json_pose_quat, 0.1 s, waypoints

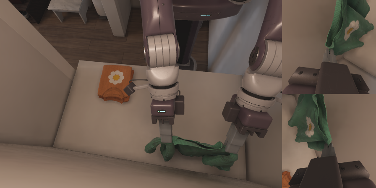R 688 -50 447, 68 15 -72, 73 -6 68, 3. L 691 111 447, 69 -8 -72, -72 -3 -69, 3. Base. Camera 740 -66 916, -32 -14 -94, -14 99 -9
{"right": {"position": [0.688, -0.050, 0.447], "rotation": [0.205, 0.656, 0.654, 0.317], "gripper": 0.003}, "left": {"position": [0.691, 0.111, 0.447], "rotation": [0.232, -0.654, 0.656, -0.296], "gripper": 0.003}, "base": [0.000, 0.000, 0.000]}

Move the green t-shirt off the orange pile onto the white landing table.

{"right": {"position": [0.676, -0.050, 0.435], "rotation": [0.202, 0.656, 0.657, 0.313], "gripper": 0.004}, "left": {"position": [0.679, 0.111, 0.434], "rotation": [0.225, -0.656, 0.655, -0.300], "gripper": 0.004}}
